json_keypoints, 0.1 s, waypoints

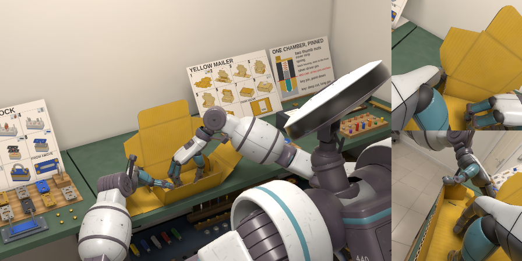R 772 57 903, 0 1 -100, 19 98 1, 38, tips 21 29 152, 29 87 154, 6 87 154. L 786 161 942, 0 -89 -46, -98 -10 18, 119, tips 22 38 135, 27 -154 134, 6 -156 134. Base. Camera -561 690 1849, 80 -40 -45, -47 -88 -5
{"right": {"points": [771.7, 55.9, 1022.9, 766.3, 28.3, 902.7, 777.0, 85.1, 903.0], "thumb": [20.9, 28.9, 152.5], "index": [29.5, 87.0, 154.4], "middle": [6.3, 87.1, 154.2]}, "left": {"points": [786.0, 267.9, 996.3, 718.2, 154.4, 954.4, 854.2, 167.8, 928.9], "thumb": [21.6, 38.1, 134.7], "index": [27.2, -154.0, 134.1], "middle": [5.5, -155.8, 134.4]}, "base": [0.0, 0.0, 0.000]}

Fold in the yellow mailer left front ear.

{"right": {"points": [771.8, 56.0, 1013.1, 766.2, 29.1, 892.9, 775.9, 84.5, 893.2], "thumb": [21.9, 29.9, 152.5], "index": [29.6, 87.3, 154.1], "middle": [6.3, 88.0, 154.3]}, "left": {"points": [786.6, 267.6, 997.7, 719.4, 154.7, 953.3, 855.9, 168.0, 930.6], "thumb": [21.7, 33.2, 137.7], "index": [29.2, -150.9, 136.7], "middle": [5.5, -153.4, 136.4]}, "base": [0.9, -0.3, -0.001]}
